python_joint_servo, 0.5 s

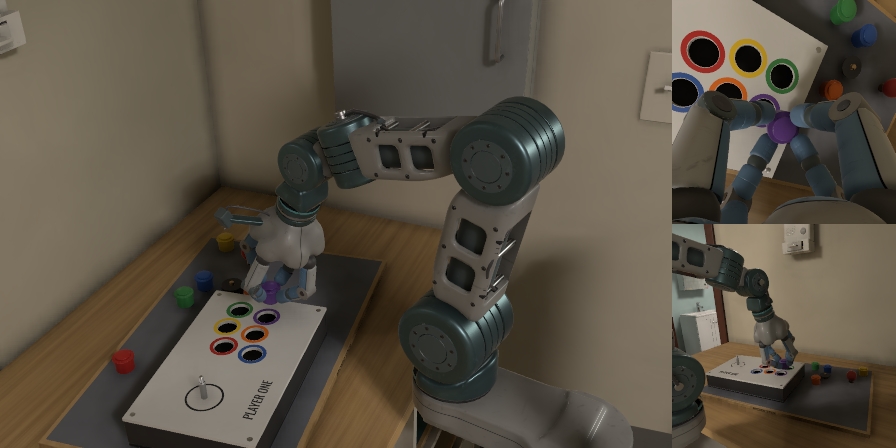R joints 14 5 -19 133 0 44 89, 527 -142 119, 36 -12 -93, -30 -96 1, 29, tips 0 -25 157, 22 0 156, 0 23 156, -23 0 156. Torso joints 535. Base. Camera 77 755 821, 30 -80 -51, -94 -33 -4
arm.servo_j([0.248, 0.080, -0.332, 2.327, -0.008, 0.760, 1.549])
arm.gripper.move(0.029)
arm.move_thumb(0.000, -0.025, 0.157)
arm.move_index(0.022, 0.000, 0.156)
arm.move_middle(0.000, 0.023, 0.156)
arm.move_ring(-0.023, 0.000, 0.156)
torso.move(0.535)
base.move(0.000, 0.000, 0.000)

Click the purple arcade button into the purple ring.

arm.servo_j([0.220, 0.071, -0.348, 2.375, -0.006, 0.728, 1.550])
arm.gripper.move(0.014)
arm.move_thumb(0.000, -0.021, 0.155)
arm.move_index(0.017, 0.000, 0.154)
arm.move_middle(0.000, 0.016, 0.153)
arm.move_ring(-0.018, 0.000, 0.154)
